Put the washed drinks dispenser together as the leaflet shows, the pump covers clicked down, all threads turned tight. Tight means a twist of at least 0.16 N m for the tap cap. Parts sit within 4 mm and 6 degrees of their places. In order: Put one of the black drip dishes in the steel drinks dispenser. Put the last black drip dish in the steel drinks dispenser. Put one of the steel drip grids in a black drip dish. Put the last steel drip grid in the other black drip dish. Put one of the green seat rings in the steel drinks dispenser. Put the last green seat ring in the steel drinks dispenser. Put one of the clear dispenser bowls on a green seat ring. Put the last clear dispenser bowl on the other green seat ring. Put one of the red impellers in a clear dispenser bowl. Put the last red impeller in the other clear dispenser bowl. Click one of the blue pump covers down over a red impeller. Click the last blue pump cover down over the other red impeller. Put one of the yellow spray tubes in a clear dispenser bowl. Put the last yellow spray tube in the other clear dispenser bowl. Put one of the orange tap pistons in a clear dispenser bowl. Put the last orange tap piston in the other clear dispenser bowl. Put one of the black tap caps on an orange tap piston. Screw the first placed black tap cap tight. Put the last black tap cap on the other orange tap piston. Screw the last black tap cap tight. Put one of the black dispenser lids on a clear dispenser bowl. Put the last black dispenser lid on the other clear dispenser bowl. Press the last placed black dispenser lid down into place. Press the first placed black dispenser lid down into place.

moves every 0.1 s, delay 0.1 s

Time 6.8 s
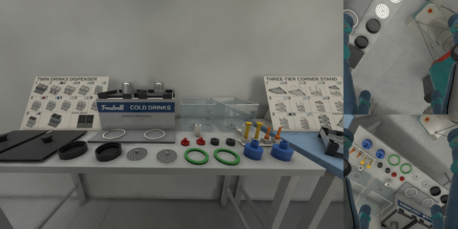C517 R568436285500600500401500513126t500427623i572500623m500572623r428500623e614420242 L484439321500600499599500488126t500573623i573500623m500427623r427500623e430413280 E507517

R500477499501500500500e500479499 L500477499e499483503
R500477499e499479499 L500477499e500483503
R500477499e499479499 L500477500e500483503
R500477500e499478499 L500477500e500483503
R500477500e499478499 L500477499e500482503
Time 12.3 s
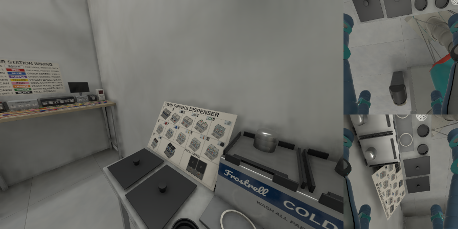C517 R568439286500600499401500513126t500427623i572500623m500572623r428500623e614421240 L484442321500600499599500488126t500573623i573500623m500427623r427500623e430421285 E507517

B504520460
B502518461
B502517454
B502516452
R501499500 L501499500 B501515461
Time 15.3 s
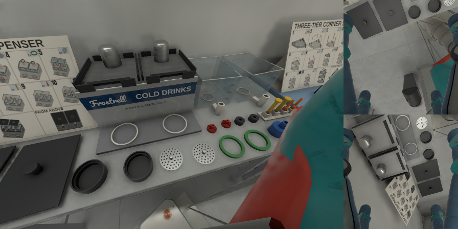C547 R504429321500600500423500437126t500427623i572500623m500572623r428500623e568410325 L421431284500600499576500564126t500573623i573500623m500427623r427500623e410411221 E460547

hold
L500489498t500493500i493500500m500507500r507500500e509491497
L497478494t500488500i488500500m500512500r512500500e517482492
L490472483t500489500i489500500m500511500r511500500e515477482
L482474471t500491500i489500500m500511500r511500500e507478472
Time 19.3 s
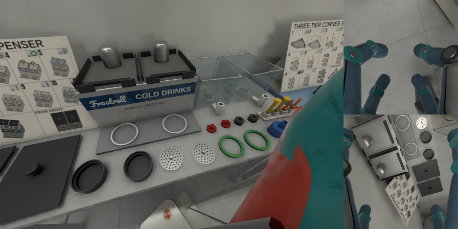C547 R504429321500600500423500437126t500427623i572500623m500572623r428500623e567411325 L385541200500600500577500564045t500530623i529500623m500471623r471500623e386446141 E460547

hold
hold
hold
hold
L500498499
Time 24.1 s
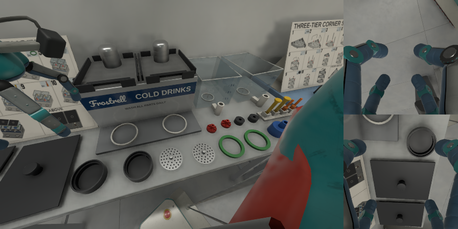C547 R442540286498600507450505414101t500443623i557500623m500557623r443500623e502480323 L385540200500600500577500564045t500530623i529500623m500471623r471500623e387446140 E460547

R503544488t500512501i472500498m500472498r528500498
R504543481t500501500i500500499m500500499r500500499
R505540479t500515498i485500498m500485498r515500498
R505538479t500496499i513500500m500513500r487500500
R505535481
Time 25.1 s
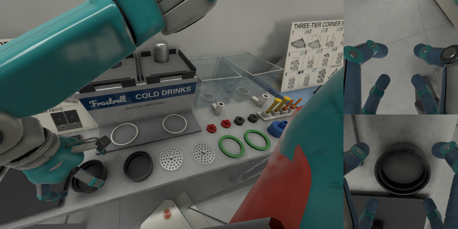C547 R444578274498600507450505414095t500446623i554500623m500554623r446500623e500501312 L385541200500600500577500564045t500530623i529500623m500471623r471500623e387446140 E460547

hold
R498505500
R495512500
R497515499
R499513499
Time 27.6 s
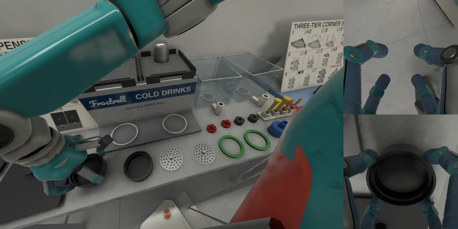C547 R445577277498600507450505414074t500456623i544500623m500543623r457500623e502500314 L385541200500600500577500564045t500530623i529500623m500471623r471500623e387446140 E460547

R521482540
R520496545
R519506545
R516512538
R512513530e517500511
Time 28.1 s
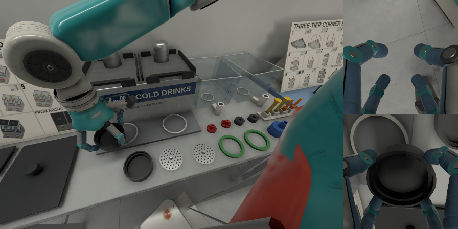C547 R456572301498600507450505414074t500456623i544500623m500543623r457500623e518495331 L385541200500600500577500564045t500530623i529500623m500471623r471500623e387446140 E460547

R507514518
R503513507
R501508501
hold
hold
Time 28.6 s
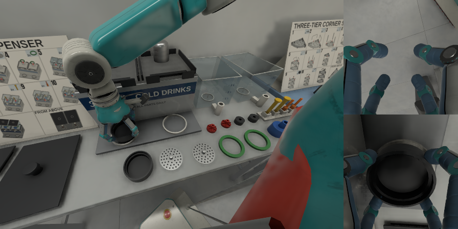C547 R458578308498600507450505414074t500456623i544500623m500543623r457500623e520496332 L385540200500600500577500564045t500530623i529500623m500471623r471500623e387446140 E460547

R498501499
R497502498
R498501498
hold
hold
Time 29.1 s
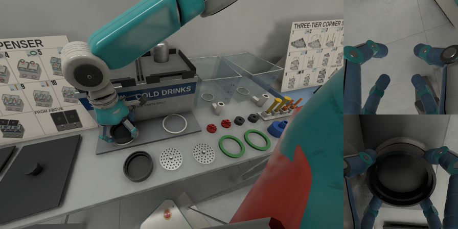C547 R457579307498600507450505414074t500456623i544500623m500543623r457500623e519497331 L385540200500600500577500564045t500530623i529500623m500471623r471500623e387446140 E460547

hold
R499500499i475501494r524501494
R499502499i475501494r524501494
R500504499i475501494r524501494
R501504500i475501494r524501495
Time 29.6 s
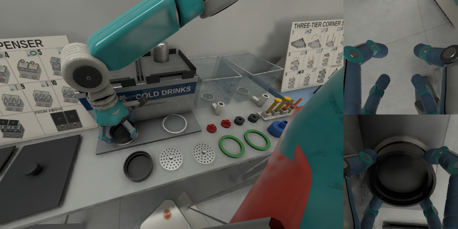C547 R457580307498600507450505414074t500456623i544500623m500543623r457500623e519498330 L385540200500600500577500564045t500530623i529500623m500471623r471500623e387446140 E460547

R500504500i475501494r524501495
R500504499i475502494r524502495
Ri475502494r524502494
R500498500i475502494m500477495r524502494
Ri475502494r524502494
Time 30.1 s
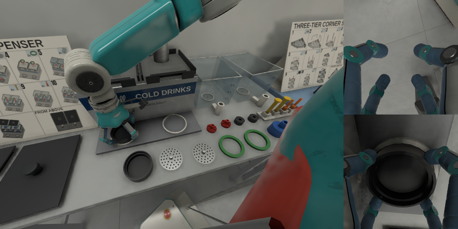C547 R457582307498600507450505414074t500456623i544500623m500543623r457500623e519499330 L385540200500600500577500564045t500530623i529500623m500471623r471500623e387446140 E460547

R501499499i475502494r524502494
R501499499i475502494r524502494
Ri475502494r524502494
Ri475502494r524502494
Rt500508499i482501497m500483497r517501497
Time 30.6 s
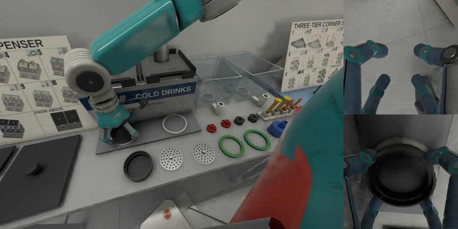C547 R457581307498600507450505414074t500456623i544500623m500543623r457500623e519499330 L385540200500600500577500564045t500530623i529500623m500471623r471500623e387446140 E460547

Rt500502500i495500500m500495500r505500500
Rt500499500i501500500m500501500r499500500
Rt500498500i502500500m500502500r498500500
Rt500497500i503500500m500503500r497500500
Rt500496500i504500500m500504500r495500500
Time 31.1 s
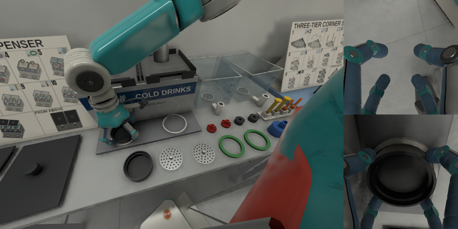C547 R457581307498600507450505414078t500454623i546500623m500545623r455500623e519499330 L385540200500600500577500564045t500530623i529500623m500471623r471500623e387446140 E460547

Rt500495500i505500500m500506500r494500500
Rm500504500
hold
hold
hold
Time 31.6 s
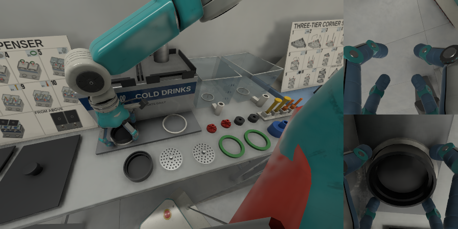C547 R457581307498600507450505414088t500449623i551500623m500551623r449500623e519499330 L385540200500600500577500564045t500530623i529500623m500471623r471500623e387446140 E460547

hold
R500490499
R501482498
R504478493
R507479485t500497500i503500500m500504500r497500500
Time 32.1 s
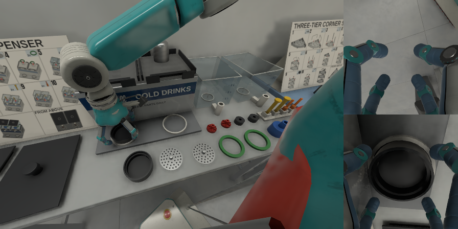C547 R457578307498600507450505414088t500449623i551500623m500551623r449500623e519497331 L385540200500600500577500564045t500530623i529500623m500471623r471500623e387446140 E460547

R511477474
R517477465499500500500t500497500i503500500r497500500
R523484461
R527494461
R527508467
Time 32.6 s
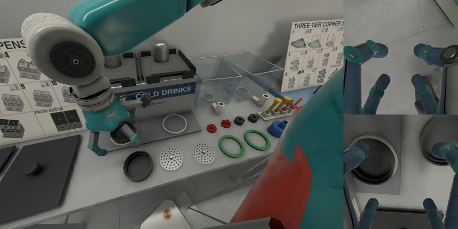C547 R464568293498600506450504414095t500446623i554500623m500554623r446500623e520494333 L385540200500600500577500564045t500530623i529500623m500471623r471500623e387446140 E460547

R525519475
R517522485
R509518492
R503510497
hold
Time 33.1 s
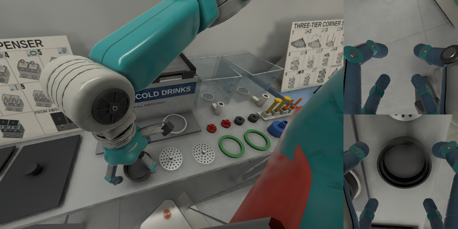C547 R474576281498600507450505414096t500445623i554500623m500554623r446500623e521501330 L385540200500600500577500564045t500530623i529500623m500471623r471500623e387446140 E460547

hold
hold
R499506501
R499514501
R500517501500499499500
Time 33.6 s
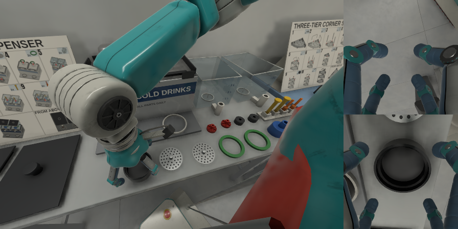C547 R475578281498600506450504414096t500445623i554500623m500554623r446500623e522503330 L385540200500600500577500564045t500530623i529500623m500471623r471500623e387446140 E460547

R500515501e498505496
R500508500
hold
R500499499
Rt500511500i492500500m500491500r508500500
Rt500514500i488500500m500488500r512500500
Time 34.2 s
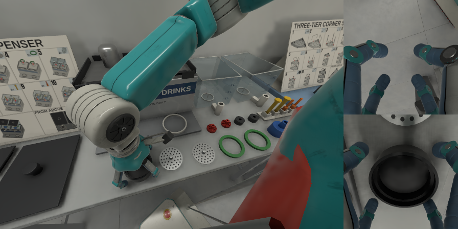C547 R474584282499600506451505413095t500446623i554500623m500554623r446500623e521505328 L385540200500600500577500564045t500530623i529500623m500471623r471500623e387446140 E460547

Ri488500500m500488500r512500500
Rt500499500i497500500m500497500r503500500
Rt500504499i490500499m500489499r509500499
Rt500511498i481500497m500480497r518500497
Rt500514498i478500496m500477496r521500496
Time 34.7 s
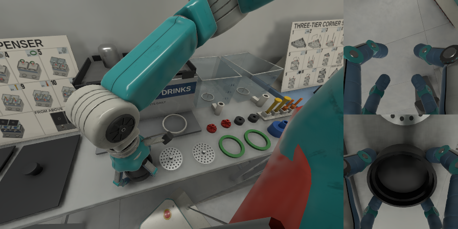C547 R474584282499600506451505413076t500456623i545500623m500545623r456500623e521505328 L385540200500600500577500564045t500530623i529500623m500471623r471500623e387446140 E460547

Ri478500496
Rr519500496
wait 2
R502492502
R505484505
R513478511
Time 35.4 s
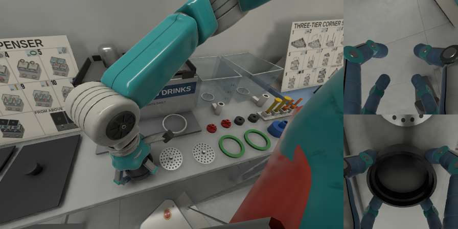C547 R475582282499600506451505413074t500456623i545500623m500544623r457500623e522504328 L385540200500600500577500564045t500530623i529500623m500471623r471500623e387446140 E460547

R521476519
R527477528
R530481533
R530488537
R528495541
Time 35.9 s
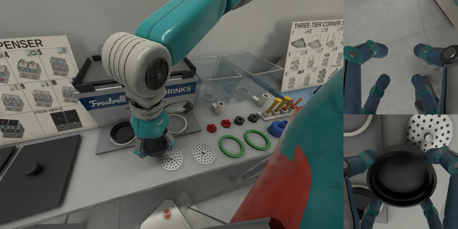C547 R487572296498600506451505413074t500456623i545500623m500544623r457500623e534494339 L385540200500600500577500564045t500530623i529500623m500471623r471500623e387446140 E460547

R526501542i479499496r519499497
R523504541i479499496m501479496r519499497
R519505535i479499496m501479496r519499497
R515505527i479498496m501479496r519498496
R508509515i479498496m501479496r519498496
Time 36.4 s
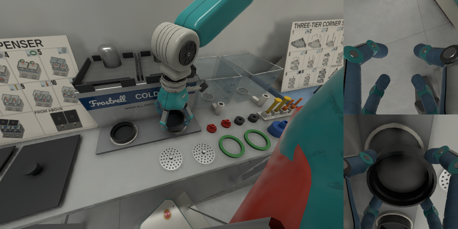C547 R499574317499600506451505413074t500456623i545500623m500544623r457500623e554486345 L385540200500600500577500564045t500530623i529500623m500471623r471500623e387446140 E460547

R503511505i479498496m501479496r519498496
R501507500i479498496m501479496r519498496
R500502499i479498496m501479496r519498496
Ri479498496m501479496r519498496
Ri479498496m501479496r519498496
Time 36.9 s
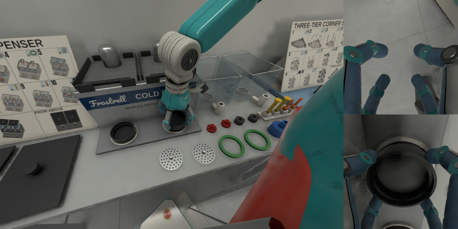C547 R501578319499600506451505413074t500457623i545500623m500544623r457500623e557487345 L385540200500600500577500564045t500530623i529500623m500471623r471500623e387446140 E460547

Ri479498496m501479496r519498496
R500500500i479498496m501479496r519498496
R499503499i479498496m501479496r519498496
R500504499i479498496m501479496r519498496
R500504500i479497496m501479496r519497496
R500504500i479497496m501479496r519497496
R500505499i479497496m501479496r519497496
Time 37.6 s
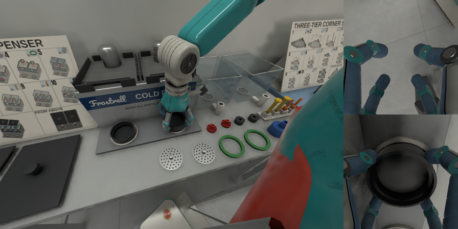C547 R500579319499600506451505413074t500457623i545500623m500544623r457500623e556489345 L385540200500600500577500564045t500530623i529500623m500471623r471500623e387446140 E460547

R500505499i479497496m501479496r519497496
R501504499i479497496m501479496r519497496
Ri479497496m501479496r519497496
R501498500i479497496m502479496r519497496
Ri479497496m502479496r519497496
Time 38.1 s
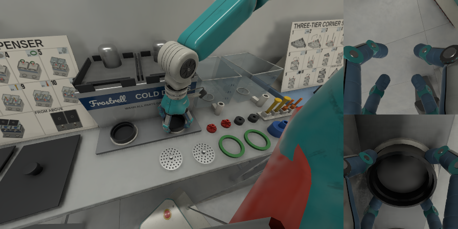C547 R500582319499600506451505413074t500456623i545500623m500544623r457500623e556490344 L385540200500600500577500564045t500530623i529500623m500471623r471500623e387446140 E460547

R500499500i479497496m502479496r519497496
Ri479497496m502479496r519497496
Ri479497496m502479496r519497496
Ri479496496m502479496r519496496
Rt500507500i488498499m501488499r511498499
Rt500501500i499500500m500499500r501500500
Rt500499500i501500500m500501500r499500500
Rt500498500i502500500m500502500r498500500
Rt500496500i503500500m500503500r497500500
Rt500494500i506500500m500506500r493500500
Ri505500500m500505500r494500500
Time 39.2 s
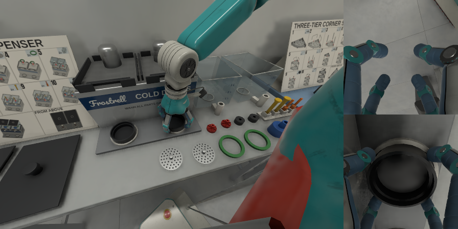C547 R500582319499600506451505413083t500451623i549500623m500548623r453500623e556490344 L385540200500600500577500564045t500530623i529500623m500471623r471500623e387446140 E460547

Ri502500500m500503500
hold
Rt500499500
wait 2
R501490500
R501482498
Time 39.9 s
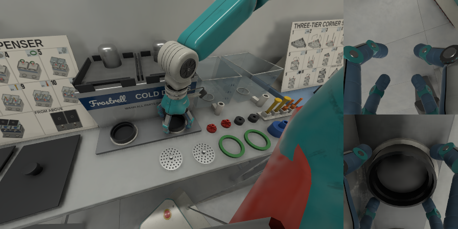C547 R500581319499600506451505413089t500449623i551500623m500551623r449500623e556490344 L385540200500600500577500564045t500530623i529500623m500471623r471500623e387446140 E460547

R503479491
R506480482499501500500t500504500i496500500m500496500r504500500
R509479470t500512500i488500500m500488500r512500500
R510479460499500500500i488500500
R503485454499500500500t500509500i488500500m500488500r512500500
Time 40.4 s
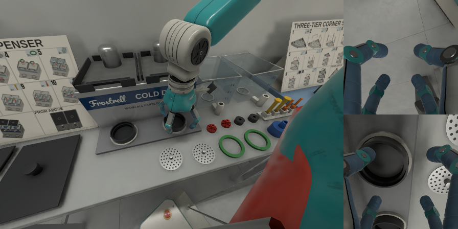C547 R503571310499600506450504413075t500456623i545500623m500544623r455500623e557486345 L385540200500600500577500564045t500530623i529500623m500471623r471500623e387446140 E460547

R494495453498500500500t500511500i488500500m500488500r512500500
R487510460t500512500i488500500m500488500r512500500
R485521470499501499500t500513500i488500500m500487500r513500500
R490524482t500513500i487500500m500487500r513500500
R495519492t500504499i495500499m500495499r505500499
